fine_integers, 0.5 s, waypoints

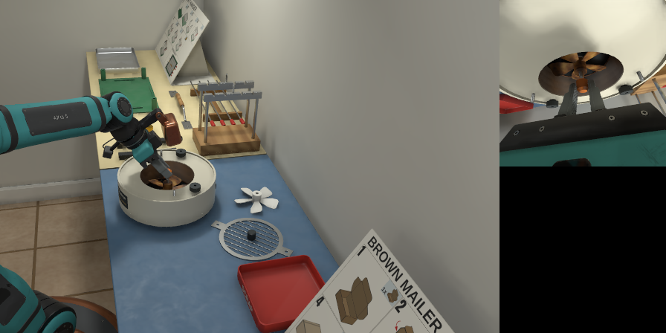R 314 322 99, 55 19 -81, -33 95 0, 21. Camera 504 -803 837, 2 85 -53, 100 2 8
31418,32203,9938,-4167,24911,1330,2095

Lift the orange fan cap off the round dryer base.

39672,35114,12779,-4165,24911,1319,1081
